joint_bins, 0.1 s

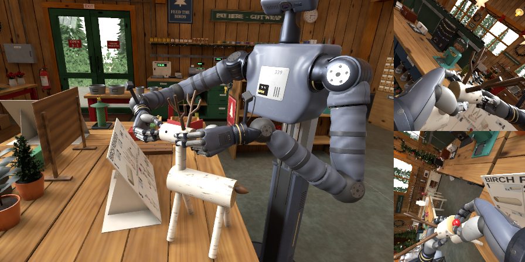R joints 50 46 -56 91 126 -46 46, 541 -66 325, -37 93 -1, 81 32 -48, 12, tips 16 33 124, 23 61 125, 7 59 125, -10 43 56, -22 41 51. L joints 6 18 -29 130 1 -46 99, 502 18 328, 43 -88 -21, -90 -44 -3, 46, tips 15 -16 124, 24 -77 125, 6 -77 125, -10 -43 56, -22 -42 51. Torso joints 863. Base. Camera 832 552 562, -54 -77 -33, -83 56 2

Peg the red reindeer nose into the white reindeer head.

128 128 128 128 128 128 128 0 128 128 128 128 128 128 128 128 128 128 128 128 128 128 128 128 128 128 128 128 128 128 84 128 128 128 128 128 128 128 128 128 128 128 128 128 128 128 128 128 128 128
